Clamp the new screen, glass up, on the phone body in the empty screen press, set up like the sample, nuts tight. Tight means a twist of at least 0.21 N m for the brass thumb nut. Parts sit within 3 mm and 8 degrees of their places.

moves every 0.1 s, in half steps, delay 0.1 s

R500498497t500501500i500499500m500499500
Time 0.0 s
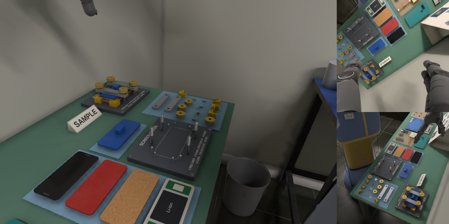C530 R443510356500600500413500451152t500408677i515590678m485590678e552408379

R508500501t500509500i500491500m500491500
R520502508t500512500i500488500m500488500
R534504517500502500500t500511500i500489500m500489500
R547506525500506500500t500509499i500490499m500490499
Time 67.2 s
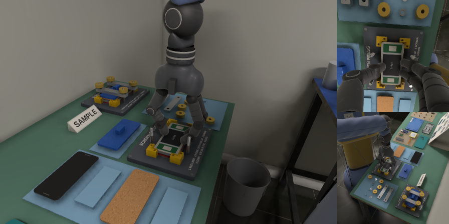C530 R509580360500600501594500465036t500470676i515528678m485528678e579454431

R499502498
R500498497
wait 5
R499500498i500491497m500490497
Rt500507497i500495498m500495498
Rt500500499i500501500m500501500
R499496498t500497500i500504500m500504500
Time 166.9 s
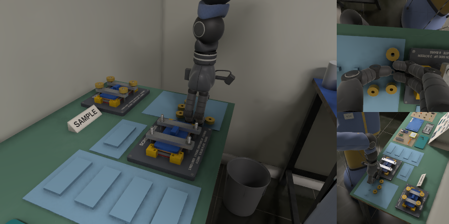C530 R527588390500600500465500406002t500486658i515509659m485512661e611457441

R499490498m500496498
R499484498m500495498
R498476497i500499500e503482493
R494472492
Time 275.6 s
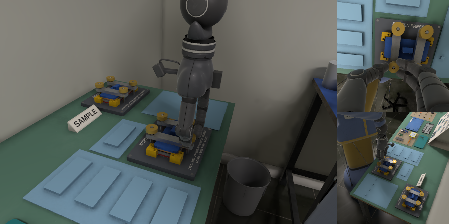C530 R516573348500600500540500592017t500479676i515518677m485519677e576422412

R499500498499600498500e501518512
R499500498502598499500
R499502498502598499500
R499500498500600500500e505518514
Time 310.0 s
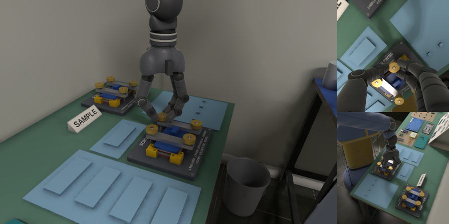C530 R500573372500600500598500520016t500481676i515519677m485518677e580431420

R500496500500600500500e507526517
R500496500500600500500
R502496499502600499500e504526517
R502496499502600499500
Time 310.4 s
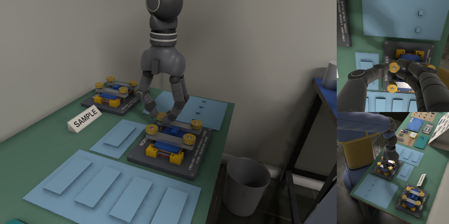C530 R500573373500600500591500458016t500481676i515519677m485518677e581435423

R502496499500600500500e506524515
R502496499500602500500
R502496496500602500500e505526514
R502496496500600500500
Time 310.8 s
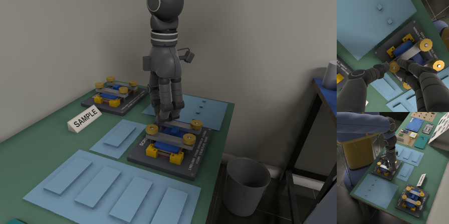C530 R500573373500600500530500404016t500480676i515519677m485518677e583442427

R502496496499600498500e505524514
R502496496499602498500
R501496494500592500500
R499496496500578500500e503518508
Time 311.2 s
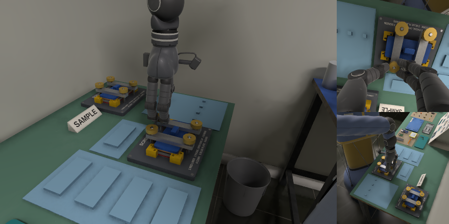C530 R501573373500600500459500409016t500481676i515519677m485519678e584447429

R499496496500552500500
hold
hold
R498498497t500526488i500482493m500479492
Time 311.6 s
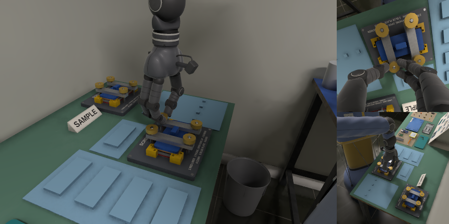C530 R501573373500600500435500424016t500480676i515519677m485519678e584448430

Rt500512496i500492498m500490497
Rt500499500i500501500m500501500
R498496497502500499500t500498500i500502500m500502500
R498488497502484499500t500498500i500503500m500503500
R498478497500460500500t500497499i500503499m500503499
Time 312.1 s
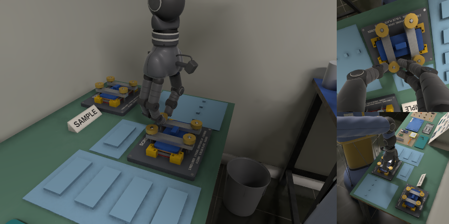C530 R501573373500600501438500421022t500477677i515522678m485521678e583447429

R500474497500432500500t500496499i500504500m500504500
R502478496500412500500t500496500m500504500e506468488
R498482494500404500500e501466484
R495484489500402500500e498470484
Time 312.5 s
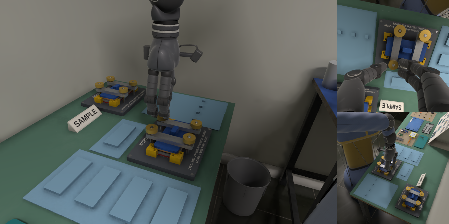C530 R501568372500600500493500400030t500473676i515525678m485525678e584440426

R495488486500400500500e494476485
R496492483500398500500e491476484
R494494482500398500500e490476483
R493496480500398500500e489478481
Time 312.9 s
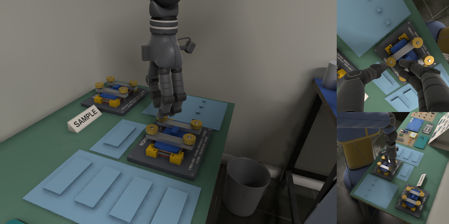C530 R500567370500600500563500422030t500473677i515526678m485526678e582434422

R492496481500396500500e487480482
R493496483500396500500e487478482
R493498480500398500500e487478482
R493500480498398501500e489480481
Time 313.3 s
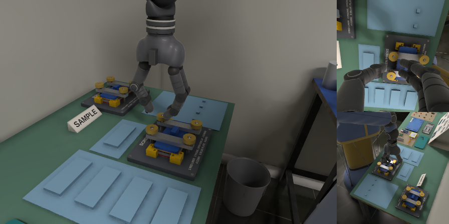C530 R498566366500600500599500488030t500473677i515526678m485526678e579429417

R494498482498396501500e490478480
R494496482500396500500e488478479
R493496480501396502500e487480478
R492498481501398502500e488478477
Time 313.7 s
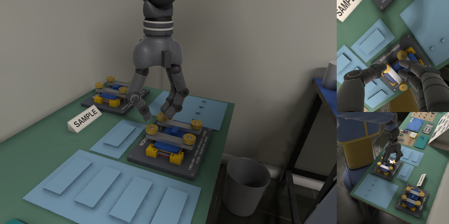C530 R497566362500600500580500561030t500473677i515526678m485526678e576423412

R494500482500398500500e488478477
R493500480500396500500e485480476
R492500481500396500500e485480476
R494502482500396500500e485482476
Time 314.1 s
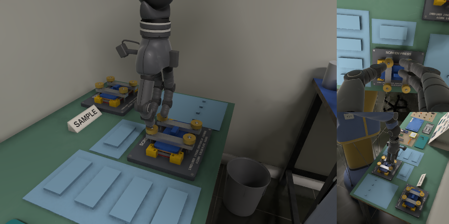C530 R496567359500600501525499597030t500473677i515526678m485526678e573419407

R496506483500398500500e485482476
R496512488500398500500e485486479
R497518492499400498500e482492481
R498522494500426500500e483500490
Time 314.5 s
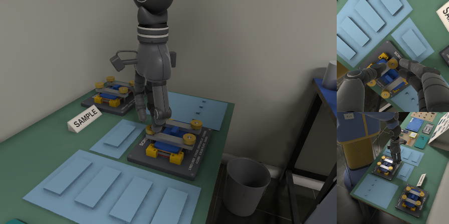C530 R495570357500600501443500582030t500473677i515526678m485526678e568414400

R500522497500462500500e487508499
R500516497e493510505
R499504498500498500500e498508504
Re501502504
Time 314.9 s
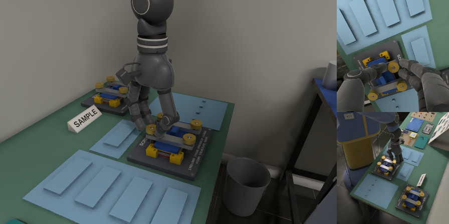C530 R495573357500600500430500572030t500473677i515526678m485526678e566415400

hold
Rt500502500i500499500m500499500
R500500497500500500500t500505500i500496500m500496500
hold
Rt500505500i500496500m500496500
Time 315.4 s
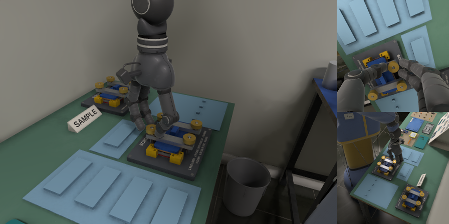C530 R495573357500600500430500572028t500475677i515525678m485525678e566415400

Rt500501500i500496500m500496500
Rt500499500i500496500m500496500
Rt500499500i500501500m500496500
R499498498500520500500m500495500
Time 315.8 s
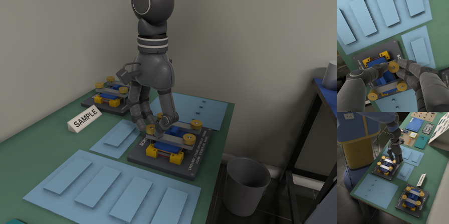C530 R495573357500600500430500572022t500476677i515521678m485520678e566415400

R499498496500550500500t500508497i500495498m500496498
R499498496500576500500t500519493i500486496m500489496e502522520
R497498495500590500500t500525489i500481493m500483492
R495498496500596500500t500526488i500481493m500479491
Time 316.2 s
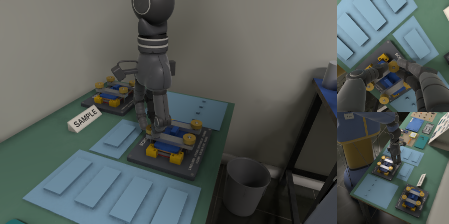C530 R495573356500600500464500593018t500479676i515519677m485519678e567418402

R496498498500598500500e503528525
R497498500500600500500t500519492i500488495m500484493
R497498500502600499500t500518493i500488496m500485494e501528522
R497498500500600500500t500521491i500486495m500482493
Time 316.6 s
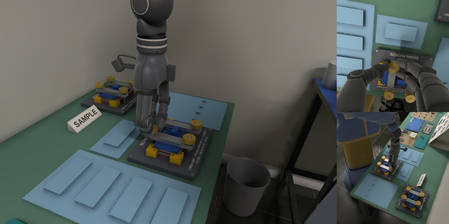C530 R494573356500600500544500590016t500480676i515517677m485518677e567425409

R497498500500600500500t500518492i500488496m500484494e505526521
R499498498500600500500
R499498498499600498500t500521491i500486495m500482493
R499498498499600498500t500520492i500487495m500483494e502528520
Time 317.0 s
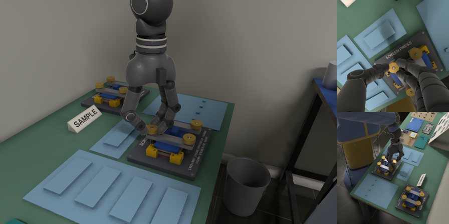C530 R494573357499600500589500546016t500480676i515517677m485518677e568429412

R499498498502598499500t500518493i500488496m500484494
R499498498502600499500t500519492i500487495
R499498498500600500500m500483493e505528521
R500498500500600500500t500521491i500485494m500481492
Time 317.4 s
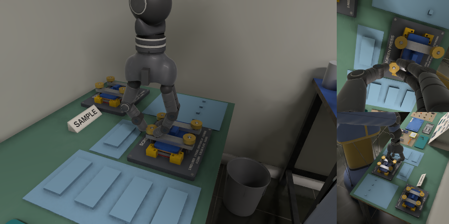C530 R494573357500600500594500465016t500480676i515518677m485519678e569436417

R500498497500598500500t500523489i500483493m500479491
R500498497500598500500t500521491i500486494m500481492e503528515
R500498497500600500500t500519492i500487495m500483493
R500498497500600500500t500522490i500485494m500480492e501526512
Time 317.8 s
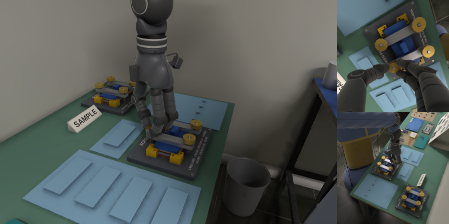C530 R494573358500600500547500412015t500480676i515517677m485518678e570441420

R500498497499600498500t500525489i500482493m500478491
R500498497499600498500t500526487i500481492m500477490e501526512
R500498497500598500500
R499498496502588499500
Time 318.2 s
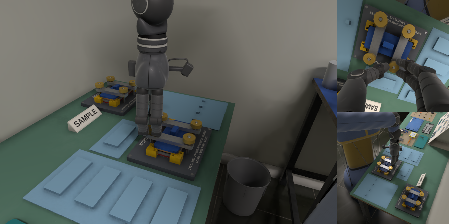C530 R495573358500600500477500403015t500480676i515517677m485518677e570446423

R498498497500570500500
R498498497500540500500e501510504
hold
hold
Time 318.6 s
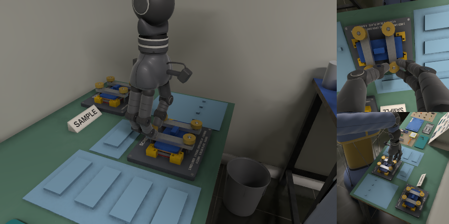C530 R495573358500600500447500415015t500480675i515517677m485518677e570449424

Rt500524489i500482493m500479491
Rt500512495i500491497m500489496
R498500497500502500500t500499500i500500501m500500501
R498498497t500498500i500502500m500501500
R499496498500498500500t500498500i500503500m500503500
R499488498500488500500t500498499i500504499m500504499
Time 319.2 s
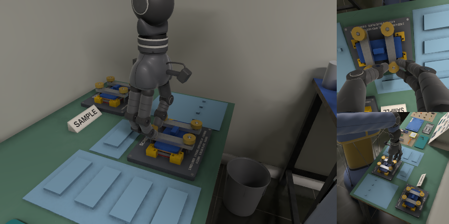C530 R495573357500600500446500416019t500477676i515519678m485520678e571449424

R499476498500474500500t500497500i500504500
R503470498501446502500t500498500m500503500
R507472500501420502500i500503500m500503500e514464488
R513478501500406500500t500498501i500503501e517462490
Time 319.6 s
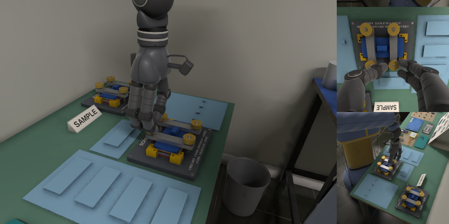C530 R495569358500600500465500406025t500475676i515522677m485523677e572445423

R518486502500402500500e520468493
R522494504500402500500m500501501
R525496504500402500500t500499500i500501500
R524496503500400500500t500499500e520480498
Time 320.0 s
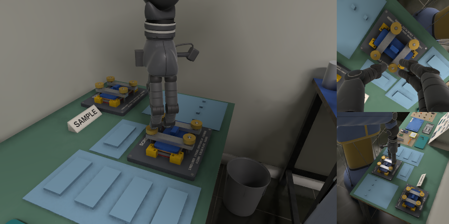C530 R500567359500600500543500410029t500473676i515525678m485526678e577437422

R524498503500400500500e519478496
R524498503500402500500e520480498
R524498503500402500500e522482499
R522498504501402502500e520482498
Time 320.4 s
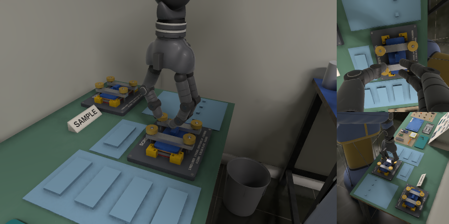C530 R504566360500600500589500454030t500473676i515526678m485526678e580433421

R522498504501402502500e522482499
R524498503500402500500e520484500
R524498503500402500500e520486500
R524498503500402500500e522486499
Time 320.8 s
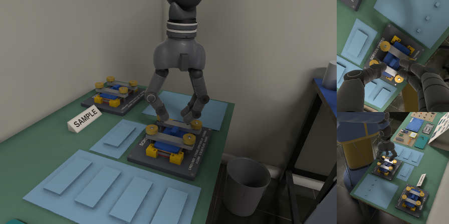C530 R510567361500600500594500534031t500473676i515526678m485526678e585427420

R522498504500402500500e520486498
R521498502500402500500e520486498
R524496503500402500500e522486499
R524498503500400500500e523488501
